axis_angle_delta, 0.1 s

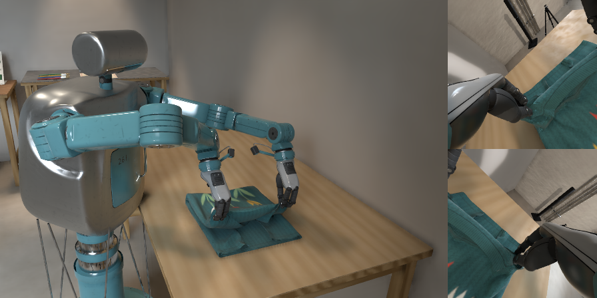R 468 -74 88, -7 11 -99, 57 -81 -13, 0, tips 17 39 124, 21 53 126, 3 47 123. L 646 53 88, -8 11 -99, -57 81 13, 0, tips 17 -36 125, 21 -51 126, 7 -50 124. Base. Camera 673 -974 649, -20 91 -36, 97 22 3

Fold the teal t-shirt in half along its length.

right position: -0.6 0.9 0.0; rotation: 0.01 0.78 0.62 0.1; thumb: 0.4 3.7 -2.0; index: -0.2 -2.5 -1.4; middle: 0.2 -0.7 -0.4
left position: -0.6 0.9 0.0; thumb: 0.3 -3.9 -2.0; index: -0.3 2.5 -1.4; middle: -0.2 0.9 -0.6
base: 0.6 -0.7 0.0
